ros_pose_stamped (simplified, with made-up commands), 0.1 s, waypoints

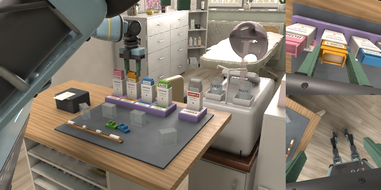R 430 31 507, 0 0 -100, 0 -100 0, 110. L 434 733 159, 0 1 -100, 73 -68 0, 49. Base. Camera 288 -479 534, 14 92 -37, 99 -17 -4
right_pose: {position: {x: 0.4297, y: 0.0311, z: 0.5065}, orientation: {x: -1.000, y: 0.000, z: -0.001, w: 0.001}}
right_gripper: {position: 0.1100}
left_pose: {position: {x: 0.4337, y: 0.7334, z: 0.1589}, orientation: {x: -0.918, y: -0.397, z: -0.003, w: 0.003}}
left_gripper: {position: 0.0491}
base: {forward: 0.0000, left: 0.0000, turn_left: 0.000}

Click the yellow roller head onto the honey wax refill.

right_pose: {position: {x: 0.4310, y: 0.0328, z: 0.5060}, orientation: {x: -1.000, y: 0.001, z: 0.000, w: 0.000}}
left_pose: {position: {x: 0.4335, y: 0.7337, z: 0.1416}, orientation: {x: -0.918, y: -0.397, z: -0.004, w: -0.001}}
left_gripper: {position: 0.0391}
base: {forward: 0.0000, left: -0.0003, turn_left: 0.000}
